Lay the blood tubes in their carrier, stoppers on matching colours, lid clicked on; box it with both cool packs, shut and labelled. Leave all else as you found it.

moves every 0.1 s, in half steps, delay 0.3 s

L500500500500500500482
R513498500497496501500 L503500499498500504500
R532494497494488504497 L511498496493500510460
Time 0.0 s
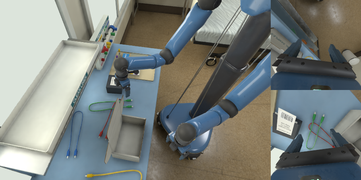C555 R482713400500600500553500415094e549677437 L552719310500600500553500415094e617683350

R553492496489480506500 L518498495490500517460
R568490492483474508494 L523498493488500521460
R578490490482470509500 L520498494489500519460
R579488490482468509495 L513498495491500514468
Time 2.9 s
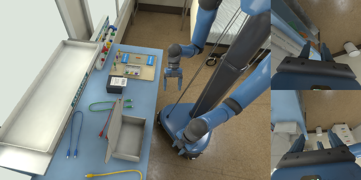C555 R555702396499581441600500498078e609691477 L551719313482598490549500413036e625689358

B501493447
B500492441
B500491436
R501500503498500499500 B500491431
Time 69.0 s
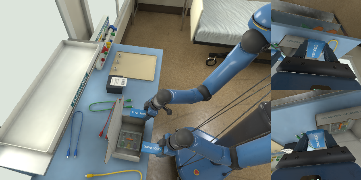C555 R515723362466594506482500402056e602701386 L531723311466594506481500402055e619708295

L429504529
L415504536
L409504539
L413506537
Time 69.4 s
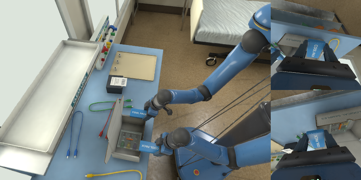C555 R515723362466594506482500402056e602701386 L524723313467594506481500402055e611706297

L428518531
L448534522
L471554511
L488564503
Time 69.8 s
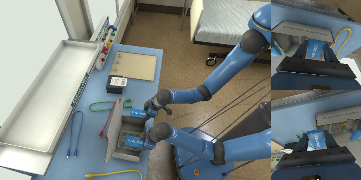C555 R515723362466594506482500402056e602701386 L505725322467594506481500402055e595700302

L498562499
L500552500
L500538500
L502524501500500500510
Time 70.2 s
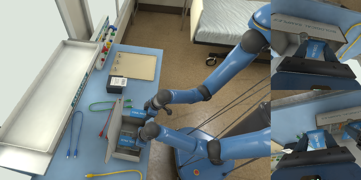C555 R515723362466594506482500402056e602701386 L499737324467594506481500402055e595699302

L503516499500500500507
hold
hold
hold
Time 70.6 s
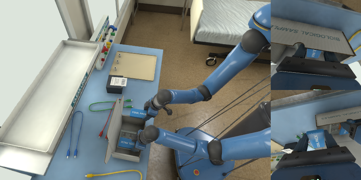C555 R516723362466594506482500402056e602701386 L499743324465594507481500402057e596700302

hold
hold
hold
hold
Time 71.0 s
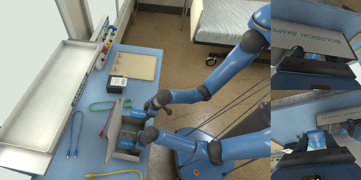C555 R515723362466594506482500402056e602701386 L499745324466594507481500402063e596700302

L500482500
L500460500
L503430499
R500498496 L503410497500502500500
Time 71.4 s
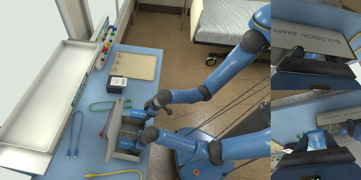C555 R515723362466594506482500402056e602701386 L499744324466594506481500402063e596700302

R490500480 L492410488501506503500
R475504458 L479424475503512508504
R460506435 L463444456508520512500
R453510421 L447460443509528518507
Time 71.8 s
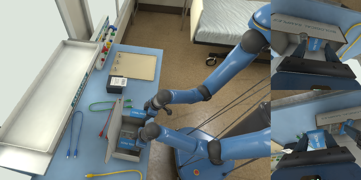C555 R515723361466594506482500402056e601701385 L499729323466594507480500402063e593698302

R458520430 L442468436510530520500
R469534448 L443468438510530520503
R483552475 L444466441510530520500
R494564495 L445464442510530522503
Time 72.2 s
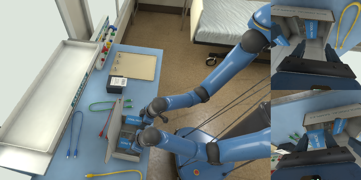C555 R506725347467594507481500402056e593694377 L490717313458589519464502407070e587696295

R498564504 L452468447509526519500
R499552502 L459474455508522517500
R498538499500502500500 L471482467506516511500
R500524500 L483488479503510508500
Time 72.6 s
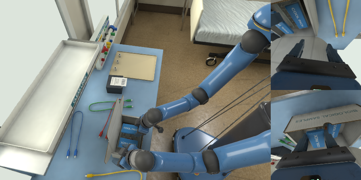C555 R503739342466594506482500402056e592694376 L476709299451579537441502419076e580690286

R502510501 L493494490
R501502503500500500510 L500498500
R501498503500500500507
hold
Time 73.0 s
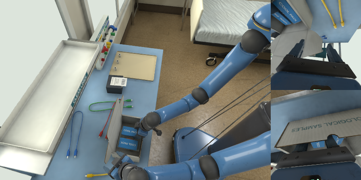C555 R502745342467594507481500402056e592694376 L472707293449574544434500425076e577687282

hold
R501500498
hold
hold
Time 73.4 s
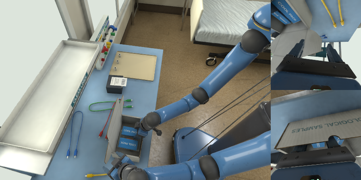C555 R502745342467594507481500402063e592694376 L472706294449574544435500424076e577687282

hold
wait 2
R500482500
R500460500
R503430499
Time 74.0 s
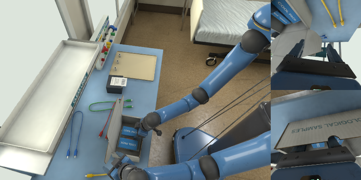C555 R503745342467594507481500402063e592694376 L472707294449574544435500424076e577687282

R504410502499498502500
R500410515500494504500
R491424533500488509505
R481444555500480515500
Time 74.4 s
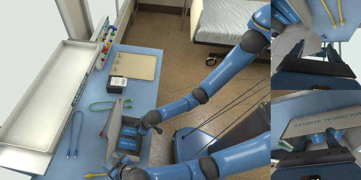C555 R503734342466594506481500402063e592693376 L472707294449574544435500424076e577687282

R474460571500472520508
R470468579499470522500
R470468579498470523504
R470466579498470523500
